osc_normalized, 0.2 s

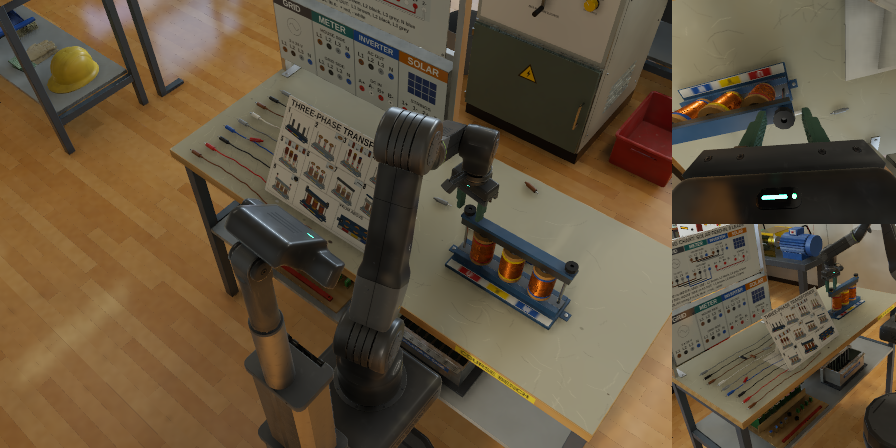R 523 56 188, 0 0 -100, 15 99 0, 50. Base. Camera -449 -440 1437, 45 45 -77, 66 -75 -5

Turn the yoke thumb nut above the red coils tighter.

[0.000, 0.002, -0.004, -0.001, 0.004, 0.000, 0.82, 0.000, 0.000, 0.000]
